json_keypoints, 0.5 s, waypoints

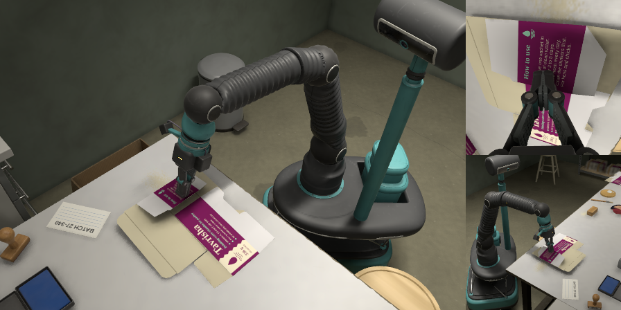R 506 397 814, 24 19 -95, -64 -71 -30, 0. Camera 386 1005 1559, 0 -70 -72, -100 -1 0
{"arm": {"points": [477.0, 374.7, 928.7, 512.1, 404.0, 817.3, 499.3, 389.8, 811.3]}}

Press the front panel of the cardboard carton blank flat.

{"arm": {"points": [465.2, 388.5, 903.5, 502.1, 414.2, 791.8, 488.9, 400.1, 786.1]}}
